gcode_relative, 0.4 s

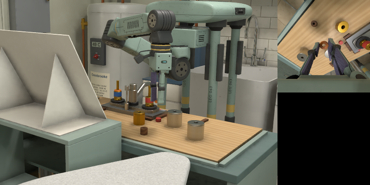R 700 227 123, 2 1 -100, -65 -76 -2, 26. Camera 1732 893 412, -79 -57 -22, -59 81 2

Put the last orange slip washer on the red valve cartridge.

G91 G1 X-62.2 Y-61.5 Z32.1 A0.0 B0.0 C0.0 S22.0
